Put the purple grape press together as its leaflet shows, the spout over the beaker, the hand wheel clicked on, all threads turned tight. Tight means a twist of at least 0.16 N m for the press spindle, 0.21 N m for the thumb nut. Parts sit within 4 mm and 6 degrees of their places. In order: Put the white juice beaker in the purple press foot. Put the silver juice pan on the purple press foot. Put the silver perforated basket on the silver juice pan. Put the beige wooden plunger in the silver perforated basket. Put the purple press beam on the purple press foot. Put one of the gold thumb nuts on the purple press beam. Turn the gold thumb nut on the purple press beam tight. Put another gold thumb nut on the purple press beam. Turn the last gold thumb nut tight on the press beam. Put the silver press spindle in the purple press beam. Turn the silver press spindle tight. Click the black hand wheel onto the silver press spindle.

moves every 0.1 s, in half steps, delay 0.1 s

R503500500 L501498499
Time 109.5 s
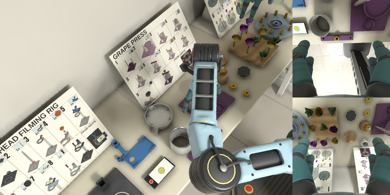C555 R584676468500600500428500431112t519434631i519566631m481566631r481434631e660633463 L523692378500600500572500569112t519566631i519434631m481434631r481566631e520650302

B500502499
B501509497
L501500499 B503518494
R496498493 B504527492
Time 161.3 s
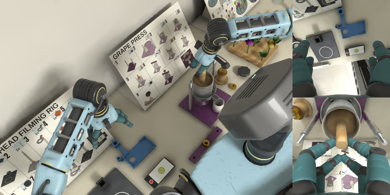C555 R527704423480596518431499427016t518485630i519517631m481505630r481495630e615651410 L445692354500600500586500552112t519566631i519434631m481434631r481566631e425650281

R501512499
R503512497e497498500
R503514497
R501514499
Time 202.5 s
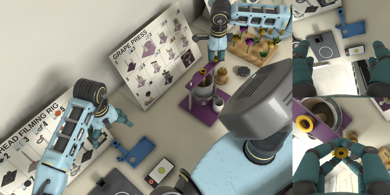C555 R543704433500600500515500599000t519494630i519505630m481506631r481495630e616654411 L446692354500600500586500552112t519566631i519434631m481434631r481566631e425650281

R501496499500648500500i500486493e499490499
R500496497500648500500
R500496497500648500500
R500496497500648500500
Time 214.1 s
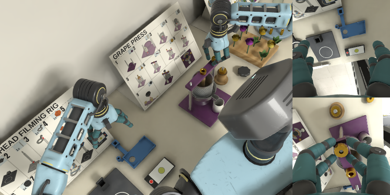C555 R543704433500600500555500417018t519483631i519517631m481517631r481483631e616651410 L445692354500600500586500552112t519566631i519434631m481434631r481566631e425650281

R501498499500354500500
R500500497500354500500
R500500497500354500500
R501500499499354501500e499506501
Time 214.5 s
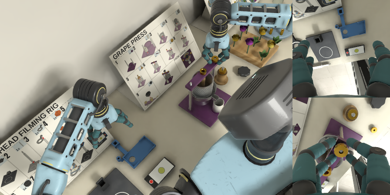C555 R543703433500600500599500487018t519483631i519517631m481517631r481483631e616652410 L445692354500600500586500552112t519566631i519434631m481434631r481566631e425650281

R501498499499354501500
R501498499499352501500
R503498497501352501500
R503500497501354501500e500500500
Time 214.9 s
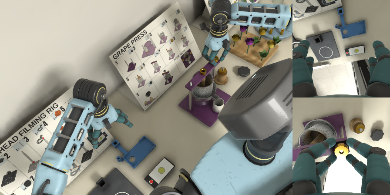C555 R543703433500600499575500566018t519483631i519517631m481517631r481483631e616654410 L445692354500600500586500552112t519566631i519434631m481434631r481566631e425650281

R501500499500354500500
R501498499500354500500
R501500499500354500500
R501500499500378500500
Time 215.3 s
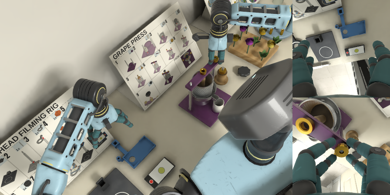C555 R543703433500600500500500600018t519483631i519517631m481517631r481483631e616654410 L445692354500600500586500552112t519566631i519434631m481434631r481566631e425650281

R501500499500424500500
hold
hold
hold
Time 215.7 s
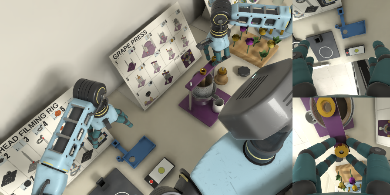C555 R543704433500600500449500586018t519483631i519517631m481517631r481483631e616655411 L445692354500600500586500552112t519566631i519434631m481434631r481566631e425650281

hold
R501498499500498500500t500506500i500495500m500495500r500505500
R500496500
Rt500506500i500495500m500495500r500505500
Rt500506500i500495500m500495500r500505500
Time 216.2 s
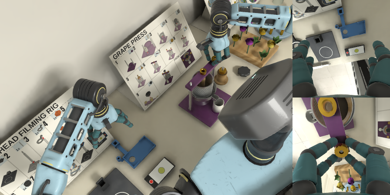C555 R543704433500600500448500585011t519487632i519514631m481514631r481486631e616655411 L445692354500600500586500552112t519566631i519434631m481434631r481566631e425650281

Rt500506500i500495500m500495500r500505500
R503498497500508500500t499506500i500495500m500495500r500505500
R503500497500546500500i500495500m500499500r500503500
R501500499500590500500t500502499i500499499m500498499e499490499
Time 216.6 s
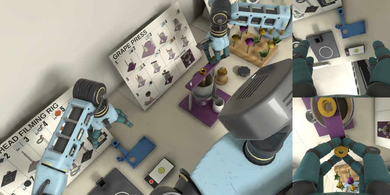C555 R543703433500600500448500586000t519493632i519509631m481510632r481490631e616655411 L445692354500600500586500552112t519566631i519434631m481434631r481566631e425650281

R501500499500622500500t500506497i500493497m500492496r500507497
R501498499501636501500t500510495i500487494m500484494r500513494
R501498499501640501500t500512494i500483492m500482492r500516492
R501498499500642500500m500484492
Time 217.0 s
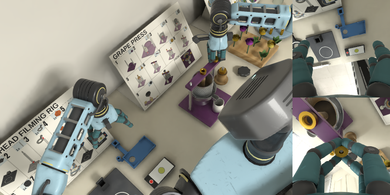C555 R543703433500600500505500600000t519495631i519507631m481507630r481494630e616654410 L445692354500600500586500552112t519566631i519434631m481434631r481566631e425650281

R501498499500642500500
R500498497500644500500t499512494r500511494e494490500
R500498497501644499500m500487493
R500498500500642500500
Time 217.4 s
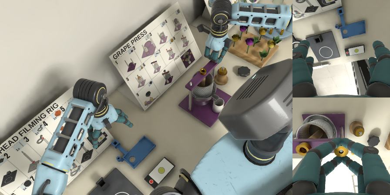C555 R543703433500600500577500564000t519495631i519506631m481504630r481498629e616654410 L446692354500600500586500552112t519566631i519434631m481434631r481566631e425650281

R501498499500642500500
R501498499500642500500
R501498499500642500500e499490499
R501498499500642500500
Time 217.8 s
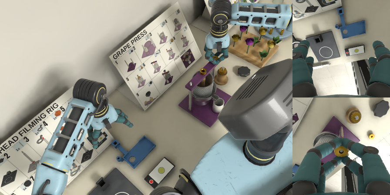C555 R543704433500600500599500487000t519495631i519506631m481504630r481497629e616653410 L445692354500600500586500552112t519566631i519434631m481434631r481566631e425650281

R501498499500644500500
R501498499500644500500
R501498499500642500500
R501498499500642500500e494492500
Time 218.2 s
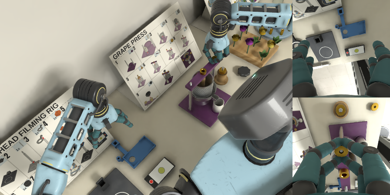C555 R543704433500600500557500418000t519495631i519506631m481504630r481497629e616651410 L445692354500600500586500552112t519566631i519434631m481434631r481566631e425650281

R501496499500642500500
R501496499500644500500
R501496499500642500500e496488499
R501498499500642500500
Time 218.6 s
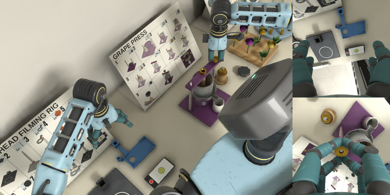C555 R543704433500600500478500402000t519495631i519506631m481504630r481497629e616650410 L445692354500600500586500552112t519566631i519434631m481434631r481566631e425650281

R501498499500642500500
R501496499500636500500
R500496497500598500500
hold
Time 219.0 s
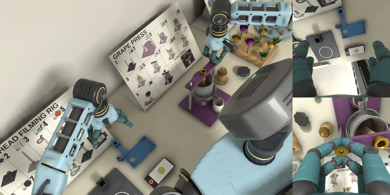C555 R543704434500600500414500449000t519495631i519506631m481504630r481497629e616649409 L446692354500600500586500552112t519566631i519434631m481434631r481566631e425650281

hold
hold
hold
hold
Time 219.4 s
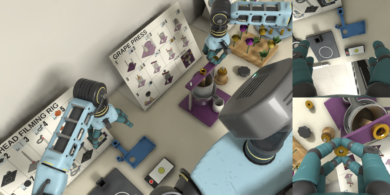C555 R543704433500600500405500470000t519495631i519506631m481504630r481498629e616649409 L446692354500600500586500552112t519566631i519434631m481434631r481566631e425650281

Rt500509495i500488493m500490494r500508495
Rt500498499i500500498m500502499r500496500
Rt499485500i500514500m500516501r500482502
R503496497500494500500t499481500i500519501m500521502r500478502
R503498497500458500500t499482500i500519501m500520501r500478501
R501500499500418500500t500492500i500510501m500510501r500489501e497498500
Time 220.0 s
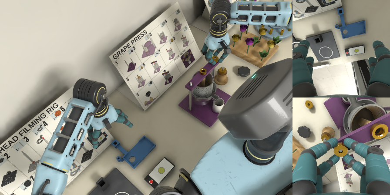C555 R543703433500600500405500469017t519483631i519516631m481516631r481485631e616649409 L445692354500600500586500552112t519566631i519434631m481434631r481566631e425650281

R501500499500388500500i500503500r500496500
R501500499500374500500
R501500499500370500500r500501500
R501500499500368500500
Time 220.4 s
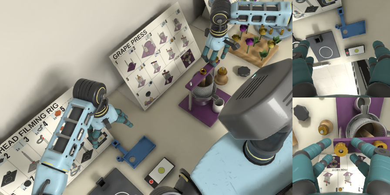C555 R543703433500600500435500424035t518474631i519525631m481526632r481474631e616649409 L445692354500600500586500552112t519566631i519434631m481434631r481566631e425650281

R501498499500368500500
R501498499500368500500e499504501
R501498499500370500500
R500498497500376500500m500499499
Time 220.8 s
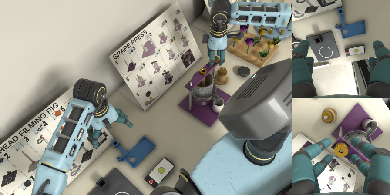C555 R543703433500600500506500400035t518474631i519525631m481526632r481475631e616651410 L445692354500600500586500552112t519566631i519434631m481434631r481566631e425650281

R493500490500412500500
R485502483500452500500
R481502482
R483500484
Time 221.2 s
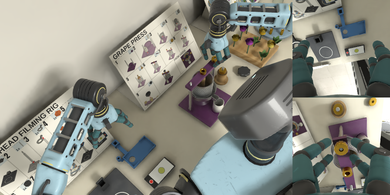C555 R542703432500600500558500419035t518474631i519525631m481525631r481475631e615651410 L446692354500600500586500552112t519566631i519434631m481434631r481566631e425650281

R488498489
hold
hold
hold
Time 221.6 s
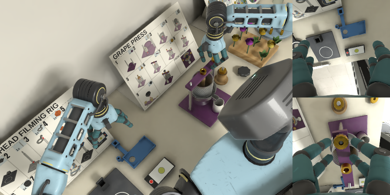C555 R539704430500600500560500420035t518474631i519525631m481525631r481475631e613651411 L445692354500600500586500552112t519566631i519434631m481434631r481566631e425650281

R501500499t500506500i500494500m500495500r500506500
R501500499501500501500t500512500i500488500m500489500r500512500
Rt500507500i500494500m500494500r500506500
R501500499501498501500t500507497i500488496m500489496r500511496
Rt500517491i500472486m500475487r500525487
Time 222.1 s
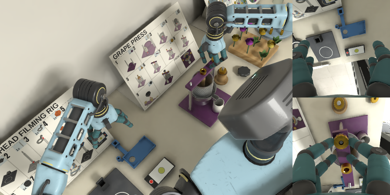C555 R539704431500600500560500420023t518481632i519520632m481517631r481483631e613651411 L445692354500600500586500552112t519566631i519434631m481434631r481566631e425650281

Rt500527485i500459473m500464476r500536475
Rt500528485i500459472r500529479
Rt500529485i500458471m500473481r500527481
R501498499500500500500
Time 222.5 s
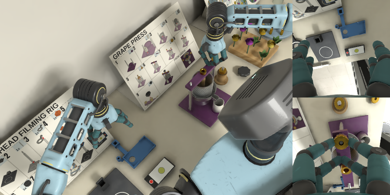C555 R539704431500600500561500421019t518483630i519518631m481505625r481495626e613651411 L445692354500600500586500552112t519566631i519434631m481434631r481566631e425650281

hold
R500498500500508500500r500527480
R499498501500524500500
R497498503500538500500
R497498506500546500500
R497498506501550501500e492490500
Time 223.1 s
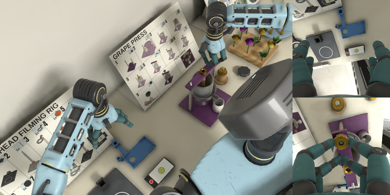C555 R539704431500600500552500415019t518483630i519518631m481505626r481495626e613651411 L445692354500600500586500552112t519566631i519434631m481434631r481566631e425650281

R497498506501550501500
R497498506501548501500
R499498504500542500500
R499498504500538500500
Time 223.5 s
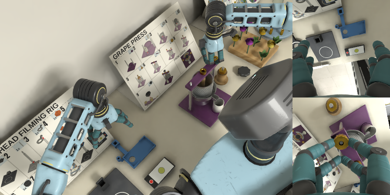C555 R538704432500600500526500403019t518483630i519518631m481505626r481495626e612650411 L446692354500600500586500552112t519566631i519434631m481434631r481566631e425650281

R500498503500534500500
R500498503501534499500
R502498504501534499500
R500498503500530500500
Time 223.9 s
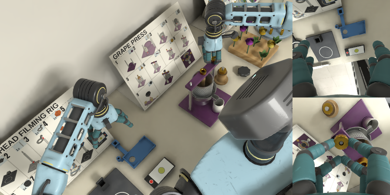C555 R538704433500600500506500400019t517483630i519518631m481505626r481495626e612650411 L446692354500600500586500552112t519566631i519434631m481434631r481566631e425650281

R500498503500522500500
R501498501501516501500
R500498500501514501500
R500498500500514500500
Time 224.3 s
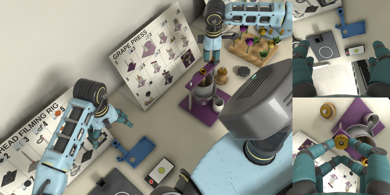C555 R538704434500600500492500400019t517483630i519518631m481505626r481495626e611650411 L446692354500600500586500552112t519566631i519434631m481434631r481566631e425650281

R500498500500514500500t502528485i499457470
R500498500501512499500
R500498500501512499500
R501498501500514500500
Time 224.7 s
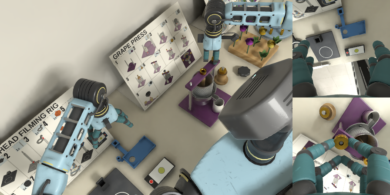C555 R538704434500600500486500401019t518483630i519518631m481505626r481495626e611650411 L446692354500600500586500552112t519566631i519434631m481434631r481566631e425650281

R501498499500500500500
Ri499457470
Ri499457470
Ri499457470
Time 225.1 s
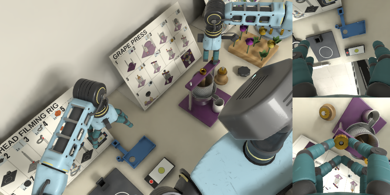C555 R538704434500600500485500401019t518483630i519518631m481505626r481495626e611650411 L445692354500600500586500552112t519566631i519434631m481434631r481566631e425650281

Ri499457470
Rt501526487i499460474m500476483r500525482
Rt500512496i499480492m500488494r500512494
Rt500499500i500501500m500501500r500499500
Rt500498500i500503500m500502500r500498500
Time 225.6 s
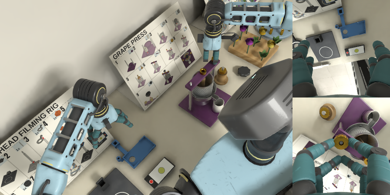C555 R538704434500600500485500401021t518482630i519519631m481505626r481494626e611650411 L445692354500600500586500552112t519566631i519434631m481434631r481566631e425650281

Rt500496500i500504500m500504500r500496500
Rt501494500i500505500m500511502r500489502
R500500497500498500500t501494501m500513504r500487504
R503482497500496500500t501498501i500502500m500513504r500488504
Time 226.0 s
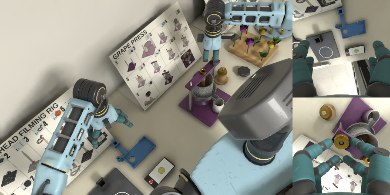C555 R538704434500600500485500401031t518476630i519524631m481513627r481487628e611650411 L445692354500600500586500552112t519566631i519434631m481434631r481566631e425650281

R503456497500494500500m500509503r500491503
R522436491500478500500
R550430481500458500500m500503501
R583458473500442500500m500502500r500498500
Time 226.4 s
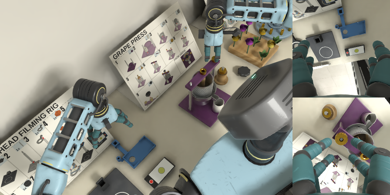C555 R540697434500600500492500400034t519475631i519525631m481523631r481477631e612648410 L445693354500600500586500552112t519566631i519434631m481434631r481566631e425650281

R605498467500434500500
R616538464500430500500
R615562462499430499500
R608580464499430499500
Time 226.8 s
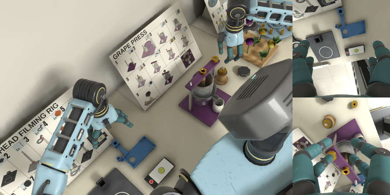C555 R557697429499600501529501404033t519475631i519525631m481525631r481475631e627652405 L446692354500600500586500552112t519566631i519434631m481434631r481566631e425650281

R598592466499428499500
R585604470499428499500
R574612474499430499500
R557618480500432500500
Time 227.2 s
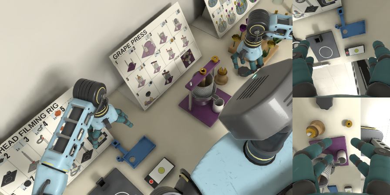C555 R573713424499600500565501424033t519475631i519525631m481525631r481475631e642661395 L446692354500600500586500552112t519566631i519434631m481434631r481566631e425650281

R542620485500434500500
R527604489501444499500
R514582491501458499500
R505550494501474499500
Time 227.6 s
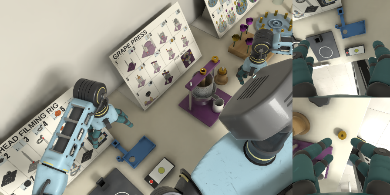C555 R579732422500600500588500452033t519475631i519525631m481525631r481475631e648666389 L446692354500600500586500552112t519566631i519434631m481434631r481566631e425650281

R503524497501486501500
R501508499
hold
R501500499500500500500
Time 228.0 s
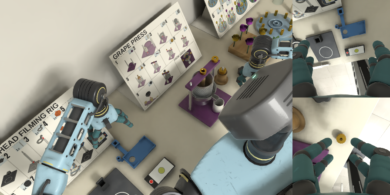C555 R580737421499600500592501460033t519475631i519525631m481525631r481475631e648667388 L446692354500600500586500552112t519566631i519434631m481434631r481566631e425650281

hold
R499504499t500501500i500498500m500499500r500502500
R499520499t500506498i500492498m500492498r500508498
R499540499t500501500i500498500m500499500r500502500
R501560499t500506499i500491498m500491498r500510498
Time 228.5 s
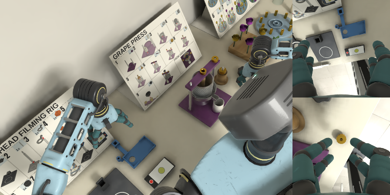C555 R580738421500600500592500460029t519477631i519523631m481523631r481477631e647667389 L446692354500600500586500552112t519566631i519434631m481434631r481566631e425650281

R500568497501500499500t500499501i500501501m500501501r500498501
R501562499
R500546497i500504501
R500526497
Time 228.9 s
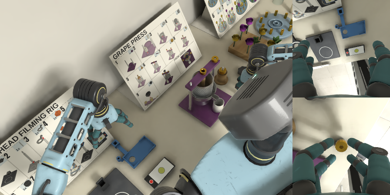C555 R580748421501600500592499460025t519479631i519520631m481520630r481480631e645668392 L446692354500600500586500552112t519566631i519434631m481434631r481566631e425650281

Rr500499500
R501502499
hold
hold
